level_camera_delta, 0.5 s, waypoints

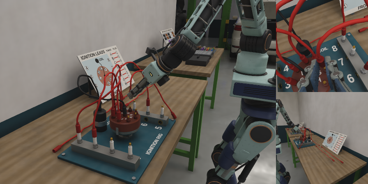R -17 318 817, -58 71 39, 56 0 83, 14. Base. Camera 1328, 0 36 93, 100 0 0

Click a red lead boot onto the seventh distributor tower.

R497525502500498501486 B500500500
